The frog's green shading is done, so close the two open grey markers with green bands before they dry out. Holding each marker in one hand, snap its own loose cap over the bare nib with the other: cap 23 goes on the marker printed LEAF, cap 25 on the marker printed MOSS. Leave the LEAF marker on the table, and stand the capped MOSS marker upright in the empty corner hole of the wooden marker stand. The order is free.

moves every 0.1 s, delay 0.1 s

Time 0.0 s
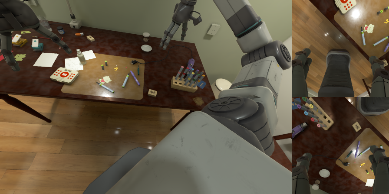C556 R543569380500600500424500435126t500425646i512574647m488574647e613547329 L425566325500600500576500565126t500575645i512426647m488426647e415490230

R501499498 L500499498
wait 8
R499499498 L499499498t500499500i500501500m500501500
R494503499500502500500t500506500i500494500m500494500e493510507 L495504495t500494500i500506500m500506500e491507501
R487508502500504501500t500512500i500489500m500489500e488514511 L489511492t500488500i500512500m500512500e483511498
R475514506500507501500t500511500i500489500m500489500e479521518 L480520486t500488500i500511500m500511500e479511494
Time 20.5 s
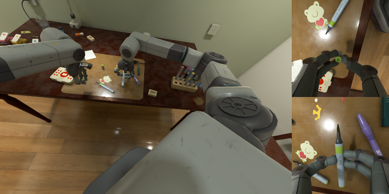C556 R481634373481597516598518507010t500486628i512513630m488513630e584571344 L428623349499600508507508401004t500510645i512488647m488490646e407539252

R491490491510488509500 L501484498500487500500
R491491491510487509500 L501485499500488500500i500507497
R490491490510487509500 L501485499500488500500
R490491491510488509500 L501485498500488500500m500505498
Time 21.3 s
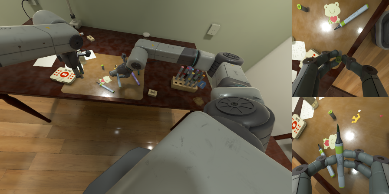C556 R471626367447580530580534550010t500486628i512513630m488513630e595567340 L429610349496600508544509410003t500509645i512488646m488490646e408531252

R488493490510488510500 L500485499500487500500i500507498m500506498
R488493490511488510500 L500484499500488500500i500508497
R488494489511487509500 L501484498500488500500t500491496
R488494489510488509500 L501484498500488500500
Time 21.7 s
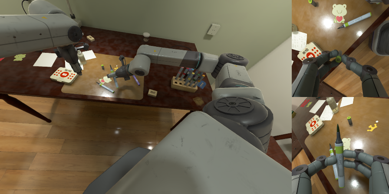C556 R466624363431566530563534569010t500486628i512513630m488513630e598566338 L429604349495600507560509420003t500509645i512488646m488490646e409528252

R488495489510488510500 L501485498500488500500
R487496489511488511500 L501486498500488500500
R487497490511489511500 L503488498500488500500e509494504
R487498489510490511500 L505491498500488500500
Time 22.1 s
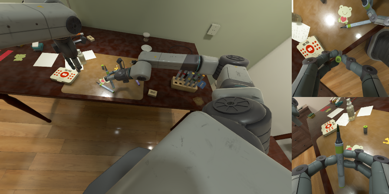C556 R459622358416548524542529586010t500486628i512513630m488513630e599568337 L430598349493600505575508434003t500509645i512488646m488491646e412524252

R486498489511490511500 L506494498501488500500
R486499488511490511500 L507497497501488500500
R486500489511490512500 L508498497500488500500
R486501488511490512500i500492495 L509499497500487500500
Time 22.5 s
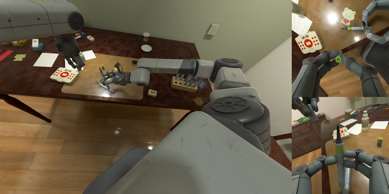C556 R454621354407532518526522594010t500486628i512513630m488513630e597571337 L432596348492600505585509447003t500509645i512488646m488491646e413523252

R486502488511491512500 L509499497500487500500
R486502488511492512500 L509499497500488500500
R486503489510493512500 L508499497500488500500
R488504491509494511500 L508499497500488500500e509500505
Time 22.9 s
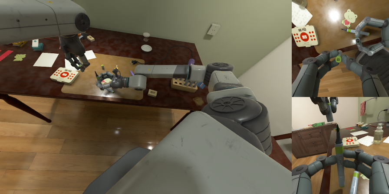C556 R448622349401512508509509599010t500486628i512512630m488513630e593578337 L436596348492600503593509465003t500509645i512488646m488491646e415522254

R492508493506496507500 L510500497500488500500e511498505
R497509496503498503500 L511501497500488500500
R499506498 L512502496500489500500
R500503499 L513504496500490500500
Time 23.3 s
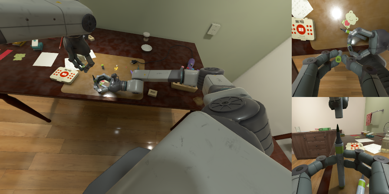C556 R444625347400501502502500600010t500486628i512512630m488513630e589585337 L441597347491600501598509482003t500509645i512488646m488491646e419520255

R500501498 L512505496501491500500
L510504497501493500500
L507502498500496500500
L503501498
